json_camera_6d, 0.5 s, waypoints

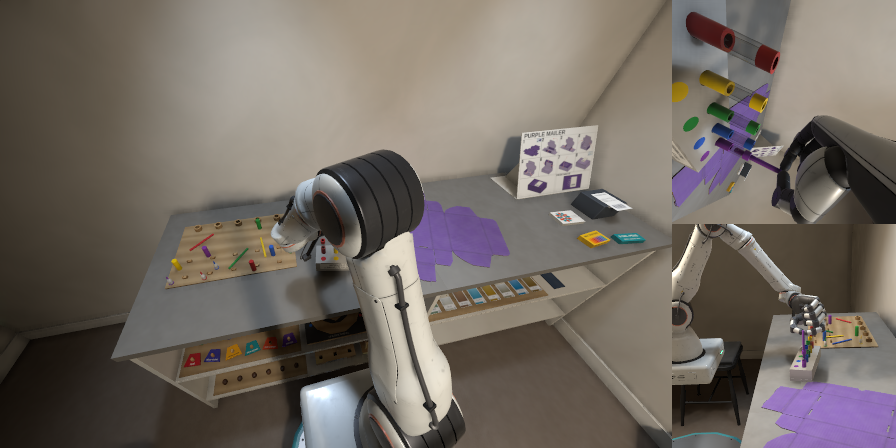R 138 3 778, 97 22 7, 11 -71 70, 0, tips 25 54 154, 27 77 156, 9 63 92, -14 60 82, -31 59 74. Base. Camera 1519, 0 -72 -69
{"arm": {"position": [0.138, 0.003, 0.778], "rotation": [-0.209, 0.670, 0.712, 0.111, -0.707, 0.698], "gripper": 0.000, "thumb": [0.025, 0.054, 0.154], "index": [0.027, 0.077, 0.156], "middle": [0.009, 0.063, 0.092], "ring": [-0.014, 0.060, 0.082], "little": [-0.031, 0.059, 0.074]}, "base": [0.000, 0.000, 0.000]}

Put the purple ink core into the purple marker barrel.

{"arm": {"position": [0.138, 0.041, 0.814], "rotation": [-0.207, 0.671, 0.711, 0.111, -0.706, 0.699], "gripper": 0.000, "thumb": [0.027, 0.057, 0.153], "index": [0.027, 0.074, 0.155], "middle": [0.009, 0.063, 0.092], "ring": [-0.014, 0.059, 0.082], "little": [-0.030, 0.058, 0.074]}, "base": [0.000, 0.000, 0.000]}
